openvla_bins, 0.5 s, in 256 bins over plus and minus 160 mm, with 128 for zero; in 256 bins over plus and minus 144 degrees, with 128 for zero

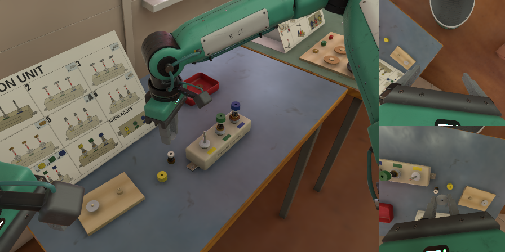R -46 19 702, 2 73 69, -41 63 -66, 27. L -176 157 320, 3 72 69, -24 67 -70, 110. Base. Camera 636, -3 -72 -69

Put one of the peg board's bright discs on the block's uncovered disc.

192 109 157 128 126 126 44 128 128 128 128 128 128 255 128 128 128
